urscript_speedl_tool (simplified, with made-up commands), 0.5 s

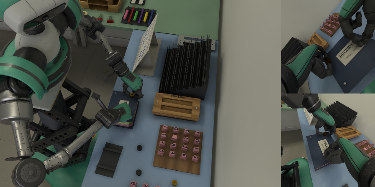R -100 1105 744, -24 91 35, 81 -1 58, 0, tips 16 41 124, 23 50 125, 6 47 122, -10 41 61, -22 40 55. L -34 1121 852, 0 100 0, -88 0 48, 13, tips 18 -26 106, 18 -65 107, 6 -43 71, -9 -40 63, -21 -39 57. Base. Camera 1184, 0 79 61, 100 0 0

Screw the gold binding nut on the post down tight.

right: speedl(in_tool([0.000, 0.000, 0.000, 0.00, 0.00, 0.00]), a=5)
right: rq_move(254)
right: set_thumb([0.000, 0.000, 0.000])
right: set_index([0.000, 0.000, 0.000])
right: set_middle([0.000, 0.000, 0.000])
right: set_ring([0.000, 0.000, 0.000])
right: set_little([0.000, 0.000, 0.000])
left: speedl(in_tool([-0.001, 0.002, -0.003, 0.01, 0.00, -0.91]), a=5)
left: rq_move(255)
left: set_thumb([0.000, -0.013, -0.006])
left: set_index([0.002, 0.012, -0.006])
left: set_middle([0.000, 0.001, -0.007])
left: set_ring([0.000, 0.000, -0.006])
left: set_little([0.002, 0.000, -0.006])
set_base([0.000, 0.000, 0.000])
